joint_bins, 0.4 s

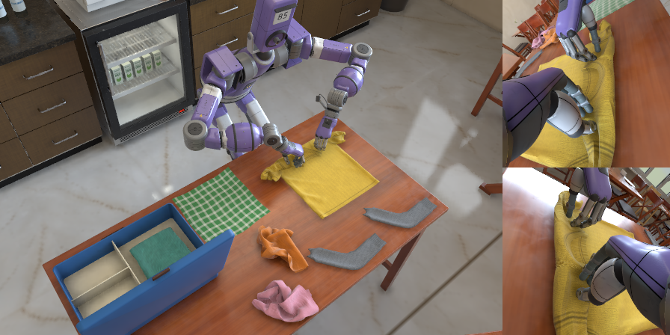R joints 109 59 -81 121 80 -52 0, 474 -102 23, 1 2 -100, 48 88 2, 13, tips 15 32 124, 21 60 126, 4 60 126, -13 62 122. L joints 118 53 -91 122 75 -48 10, 467 62 22, 1 -2 -100, -47 88 -3, 15, tips 15 -31 125, 21 -61 126, 4 -62 126, -13 -62 122. Torso joints 263. Base. Camera 1343 -1045 1486, -49 41 -77, 61 79 3

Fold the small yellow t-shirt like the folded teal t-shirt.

128 128 128 128 128 128 128 0 128 133 128 128 122 128 128 122 128 128 123 128 128 128 128 128 128 128 128 0 128 123 128 128 134 128 128 134 128 128 133 128 128 128 128 128
